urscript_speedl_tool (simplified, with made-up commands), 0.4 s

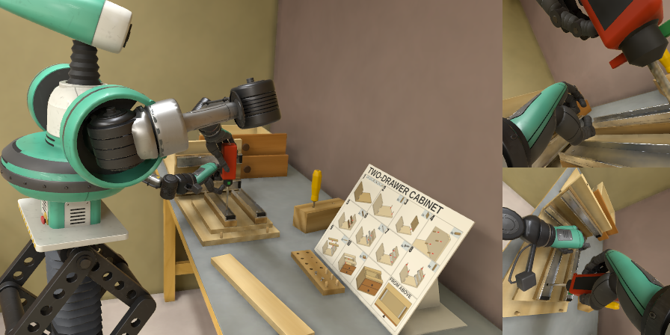R -63 433 1392, 39 92 1, -3 0 100, 35, tips 5 16 124, 19 65 124, 5 68 124, -13 72 121, -30 66 110. L -55 536 1528, 67 57 48, -33 80 -50, 10, tips 17 -29 106, 18 -65 108, 7 -44 74, -10 -40 66, -21 -39 60. Base. Camera 646, 2 30 95, 100 -5 0

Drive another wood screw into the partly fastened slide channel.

right: speedl(in_tool([0.002, 0.000, 0.005, 0.00, 0.00, 0.00]), a=5)
right: rq_move(201)
right: set_thumb([0.000, 0.000, 0.000])
right: set_index([0.000, 0.000, 0.000])
right: set_middle([0.000, 0.000, 0.000])
right: set_ring([0.000, 0.000, 0.000])
right: set_little([0.000, 0.000, 0.000])
left: speedl(in_tool([0.000, 0.000, 0.000, 0.00, 0.00, 0.00]), a=5)
left: rq_move(228)
left: set_thumb([0.000, 0.000, 0.000])
left: set_index([0.000, 0.000, 0.000])
left: set_middle([0.000, 0.000, 0.000])
left: set_ring([0.000, 0.000, 0.000])
left: set_little([0.000, 0.000, 0.000])
set_base([0.000, 0.000, 0.000])
